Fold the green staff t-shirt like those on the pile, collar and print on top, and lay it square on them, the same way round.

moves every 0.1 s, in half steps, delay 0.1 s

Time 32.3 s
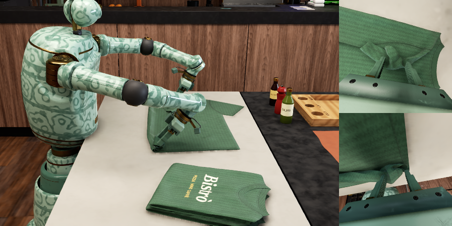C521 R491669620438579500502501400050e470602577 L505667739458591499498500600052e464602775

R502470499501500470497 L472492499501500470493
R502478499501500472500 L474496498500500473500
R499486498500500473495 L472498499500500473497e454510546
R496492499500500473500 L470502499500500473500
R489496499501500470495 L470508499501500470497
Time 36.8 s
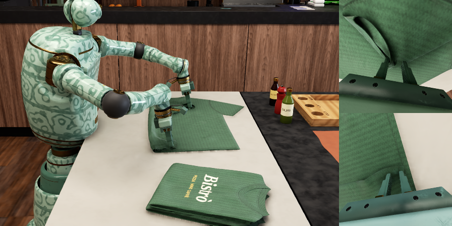C521 R502675622520598501502501400022e458607558 L525674738524597500498500600034e456611783

hold
R500500500
hold
R500498500 L499500498
R504498499 L505500488
R510498499 L508498479
R514496498 L511496475
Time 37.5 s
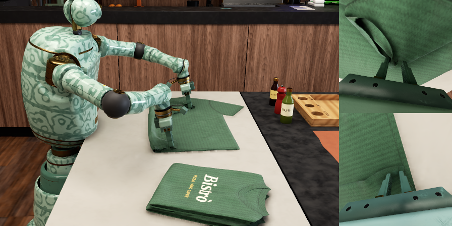C521 R503675621520598501502501400022e458607559 L526674736524597500498500600034e457612782

R516494497 L512498477
R516494499 L513498481
R517492501499500498503 L512494486502502499500
R519486500 L513488487504512499500
R521480501499500498500 L513480489506524500503
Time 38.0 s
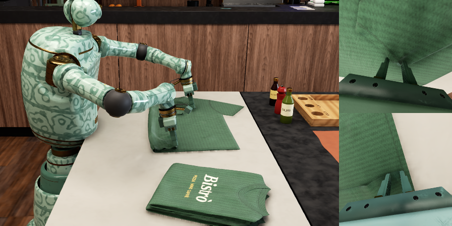C521 R508673621521598501502500400025e459606560 L529673732524597501501499600034e461612777

R524474503 L514470491506528500500
R527468504499500498503 L515462493506530500500
R528464503501500496500 L513458494506530500500
R528464503 L513456496506530500503e512474492
R526468502 L515462495508528499500
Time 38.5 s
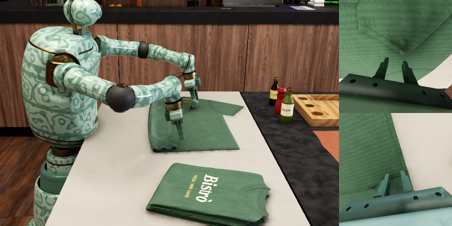C521 R515665622523597501502500400028e462602562 L533664730524597500528493596040e463607775

R527474504499500498500 L516468497508528499500
R526480502499500496500 L515476499508530499500
R524484503501500496504 L515480501510532499500
R524486503 L513484502512534498500
R526486502499500498500 L515484501511534496503
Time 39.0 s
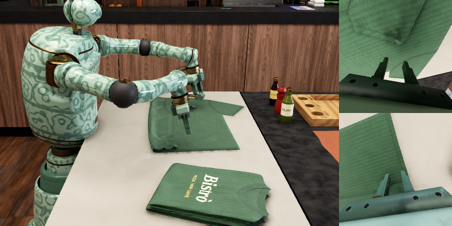C521 R522660623525597501502501400032e464600565 L537658730525597502553485583040e466605773

R526488502499500496500 L516486503511532496500
R524488503 L514486504511532496500
R523488501501500496500 L514486504512534498500
R523488501 L516486503510534499500
R524490503501500497503 L515488501510532497500
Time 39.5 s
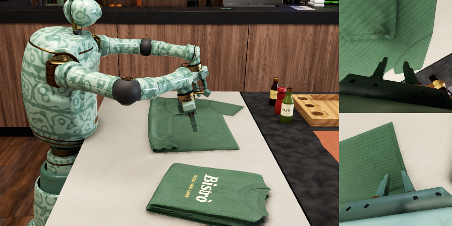C521 R529657623528596501502500400032e466599568 L541655730528596503575476562043e467604771

R524490503 L514488504511532496500
R521490501499500496500 L514490504511532496500
R521488501 L515488506510534497500
R524490503501500496500 L515490506510534499500
R524492503 L515492506512532498500
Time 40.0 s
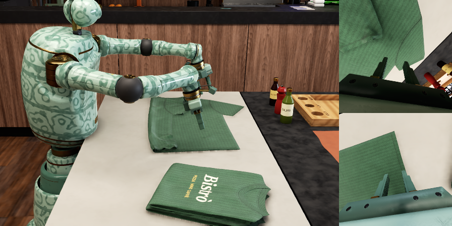C521 R535655624530595501502500400035e468598572 L545652732532595503589469534043e467604770

R523494501 L516492503511532496500
R521492501499502496503 L516492503510532497503
R522492503 L516492503511534496500
R521494501499500496500 L516494503511534496500
R521496501 L516496503511532496500
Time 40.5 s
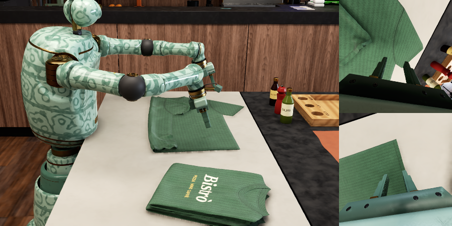C521 R541653624532595500502500400038e470598576 L550651732535594502594465503046e468604768

R520496502501500496500 L515496506510532497500
R520496502 L515496506510534497500
R518498503 L516496503511532496500
R518500503501500496500 L516498503513528496500
R519500500 L516500503517526494500
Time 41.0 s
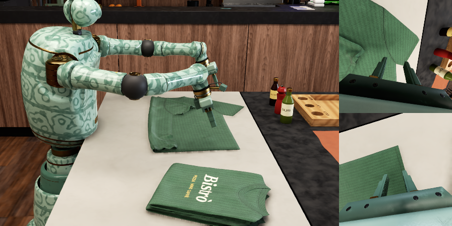C521 R547653625534594501502500400038e471598579 L554650734538592501589463473046e469605766

R519500500501500496500 L516500503517526493500
R518500503 L518500503517526493500
R518502503499500496500 L518502503517526493500
R520502502501500496500 L516504503517524493500
R518502503501500496500 L516504503517524493500
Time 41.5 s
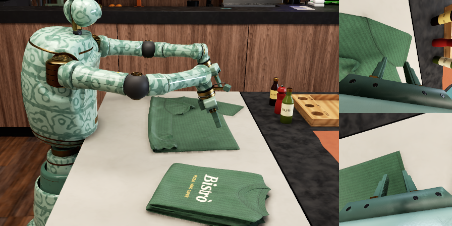C521 R552654625537593501502500400038e473599582 L559651734545589505577464448046e470606765

R517502501501500496503 L516502503517524493503
R517504501499500496500 L518502503517526493500
R518504503499500496500 L518504503517526493500
R516506503501500496500 L518506503517526493500
R515506501501500496503 L518506503517524493500
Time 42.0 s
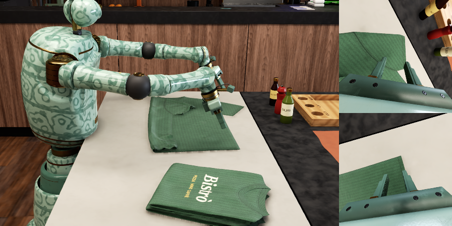C521 R557655626540592501502500400041e474600586 L564652735552585507560469426049e470607763

R515506501501500496500 L518506503517524493500
R517506501501500496500 L518508503517526493500
R517508501501500496500 L518510503517526493500
R515508501499500496500 L518510503517524493500
R516508503499500496500 L517510501517526493500
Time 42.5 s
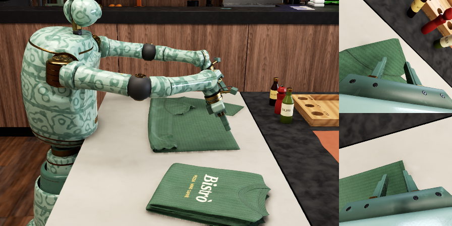C521 R561657626543590501502500400041e475602589 L569655736559580507540479411049e471609762

R515510501501500496500 L518510503516526491500
R515510501501500496500 L518512503516526491500
R513510502501500496500 L518512503517524493500
R513512502499500496500 L518514503517524493500
R513514502499500496500 L518514503517524493500
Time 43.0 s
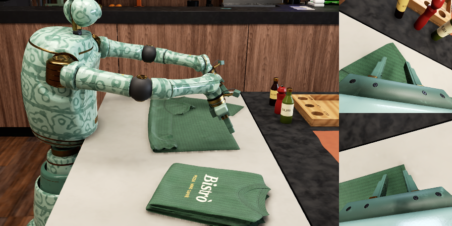C521 R565660626546589501502500400041e475605594 L574659736566575505517491402049e471611761

R513514502501500496500 L518514503517526493500
R513512500501500496500 L518512503515524493500
L511508501509514495500
R503500501
R500498500 L498498501500500500500
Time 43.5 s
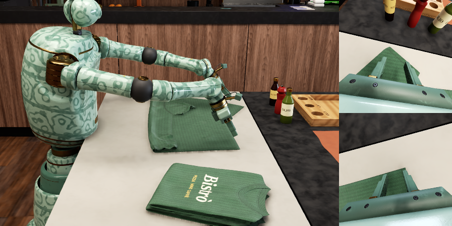C521 R568663627548588501502500400041e476607597 L578662737570572501502500400049e471613759

hold
hold
R503516501 L509516501499500498500
R507532502 L520532504
R509538501 L522540503501500497500
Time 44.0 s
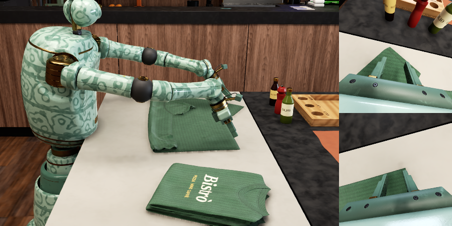C521 R569666627548588501502500400041e476608599 L579665737570571501502500400049e472614756

R508534499 L520534502501500496500
R503526501 L513526502
R501520502 L509520501501500496500
R501516502 L504516501
R500514500 L500514500
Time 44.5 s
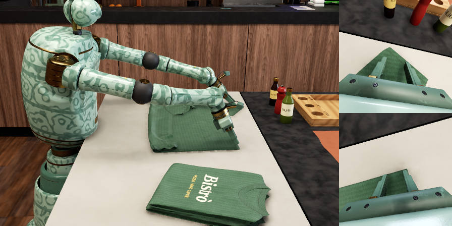C521 R570673627548588501502500400041e475612605 L583672738572569501502500400049e474617747

R500508500 L498508501
R500504500 L499504498
R500502500 L499502498
hold
hold
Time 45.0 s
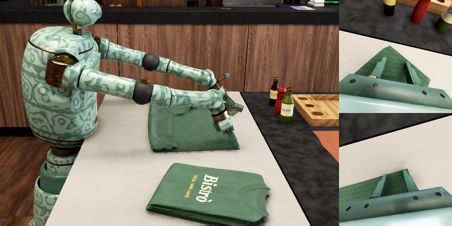C521 R570675627548588501502500400041e475613607 L583674738572569502502500400049e474618746

hold
R497506499 L498506501
R497512499 L498512501
R498510501 L498510501
hold
hold
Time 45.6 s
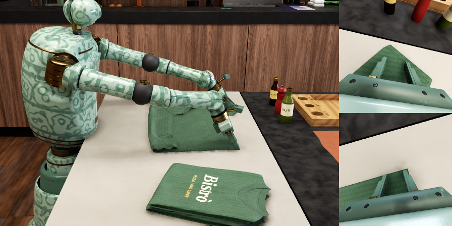C521 R570676627549587501502500400041e475613608 L583675738572569502502500400049e474619745

R498506501500500500495 L500504500498500501490
R499506503500500500490 L500504500498500501490
L499504498501500502495
R499506504501500502490 L499504498501500502490
R497506505503500501490
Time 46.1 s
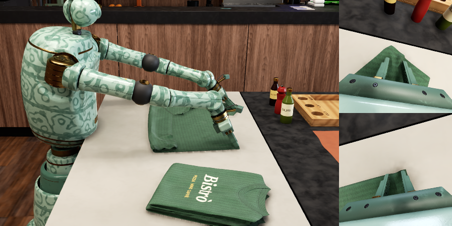C521 R570676627549587501502500400021e475613608 L583675738572569501502500400029e474619744

R497506505503500501497 L500504500500500500490
R499506503 L500504500500500500490
R499506504501500502492 L498504501501500502494
R497506505
R497506505500502500496 L500504500500500500493
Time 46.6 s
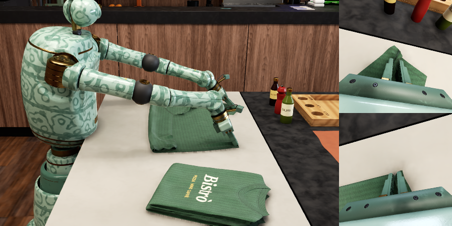C521 R570676628549587501502500400011e475613609 L583675738572569501502500400013e474619744

hold
R499506504501500502503
hold
R499506503501500502495 L500504500501500502495
hold
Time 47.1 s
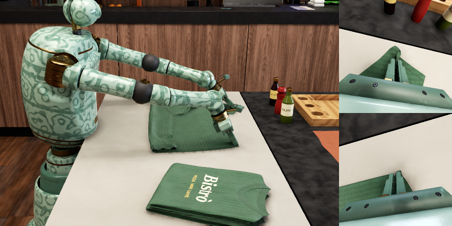C521 R570676629549587501502500400003e475613610 L583675738572569501502500400003e474619744

hold
hold
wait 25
R496498501499500498500 L494490502499500498500
R494490500499500496500 L490478501501500496500
R491484499501500496500 L485468501501500496500e486486561
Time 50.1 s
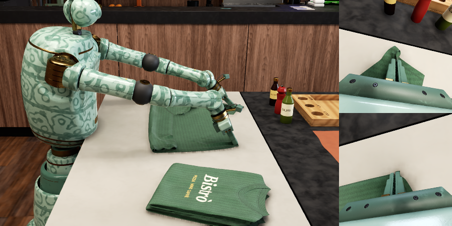C521 R570676629550587501502500400003e475613606 L582674738573568502502500400003e473618749

R489480499501500496500 L480464498499500496500
R489480499501500496500 L477464499499500496500
R489482499501500496500 L477466499500500494500
R489484499501500496500 L477466499500500494500
R487482498501500496500 L475464500
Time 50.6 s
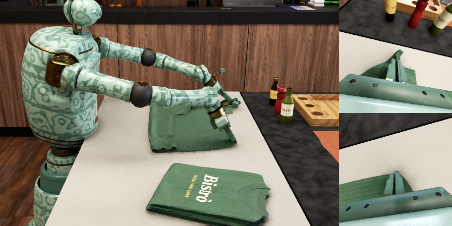C521 R567671629553585501502500400003e474612596 L577665738576565502502500400003e469615763

R485482499500500494500 L471462501500500494500
R485482499500500494500 L466460500500500494500
R483482499500500494500 L461460498500500494500
R481480500501500496500 L460458498500500494500
R479482500501500496500 L458460499499500492500
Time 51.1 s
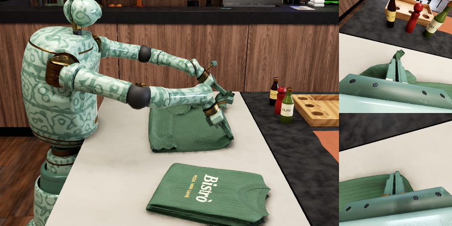C521 R563667629558582501502500400003e473610587 L568655737579561502502500400003e463613774

R479482500500500494500 L456462500499500492500
R479484500500500494500 L453468498500502494500
R480486498500500494500 L455474498500502494500
R480490498500500494500 L457480497500500494500
R480492498 L458484499499500492500
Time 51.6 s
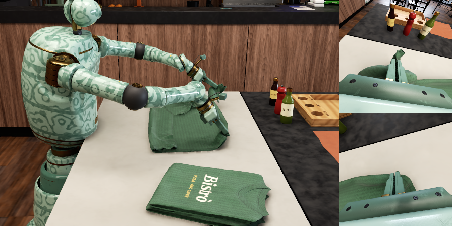C521 R558663629562578502502500400003e471609580 L556647737583555502502500400003e455612783

R479494499501500496500 L458488499499500492500
R479494500501500496500 L456490500500500494500
R479496499501500496500 L456490500500500494500
R480494498501500496500 L458494499500500494500
R480496498499500496500 L460496498499500492500
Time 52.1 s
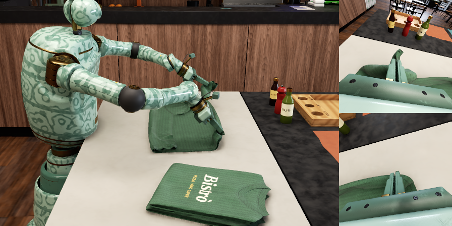C521 R553662628565576502502501400003e468609575 L545644737587550501502500400003e448613789

R480496498499500496500 L460496498499500492500
R480498498501502496500 L462500500502500493500
R482500497 L462504500502500493500
R483502499499500498500 L464510499499500492500
R483502499499500498500 L464514499499500492500
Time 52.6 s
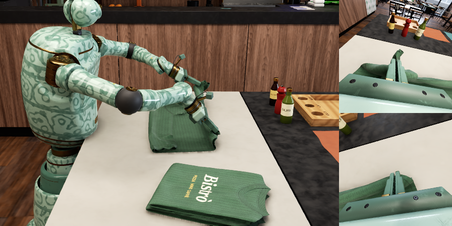C521 R549662628567574502502500400003e466609572 L535645737590544502502500400003e442614793

R482504497499500498500 L466518498499500492500
R482508497499500498500 L466522498499500492500
R483510499 L466528498499500492500
R483510499499500498500e495498491 L466532500502500493500
R483510499e498486492 L468536500502500493500
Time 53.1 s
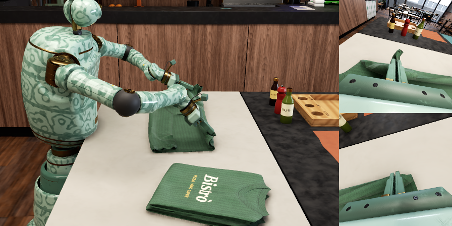C521 R544664628569573501502500400003e465610569 L526651737593537502502500400003e436618795

R485510499501500497500e501478496 L470536499500500494500
R489506499e501484497 L481522500
L491508499499500498500
L499500498
hold
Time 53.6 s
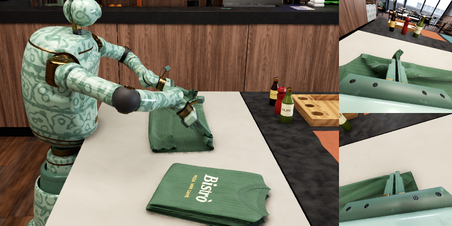C521 R542665627569572502502501400003e465607568 L522657736594534502502500400003e434621796

hold
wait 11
R492504501499500503500 L490510501
R485508499 L484520501
R481510500499500504500 L479524500
R483510499499500504500 L481522500
